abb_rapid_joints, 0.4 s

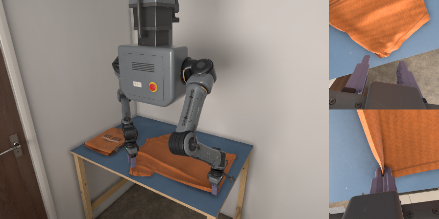R joints -52 4 17 108 -28 -55 -74, 68 -338 20, -1 0 -100, 100 0 -1, 3. L joints 36 32 -145 121 6 -74 99, -39 165 84, 1 0 -100, -49 -87 0, 51. Torso joints 634. Base. Camera -883 -651 892, 77 52 -37, 55 -83 -1
T_ROB_R: MoveAbsJ [-51.7,4.5,16.6,107.9,-28.1,-55.0,-73.8], vmax, fine, tool0;
T_ROB_R: g_MoveTo 3.5;
T_ROB_L: MoveAbsJ [35.8,32.1,-145.3,120.8,5.6,-74.3,99.5], vmax, fine, tool0;
T_ROB_L: g_MoveTo 50.5;
Set_torso [634.3];
Set_base [0.0,0.0,0.0];

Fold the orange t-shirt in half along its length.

T_ROB_R: MoveAbsJ [-51.8,4.5,16.6,107.9,-28.2,-55.0,-73.8], vmax, fine, tool0;
T_ROB_R: g_MoveTo 0.0;
T_ROB_L: MoveAbsJ [36.1,29.7,-144.9,118.4,-2.6,-73.2,90.6], vmax, fine, tool0;
T_ROB_L: g_MoveTo 43.5;
Set_base [0.1,0.0,0.0];
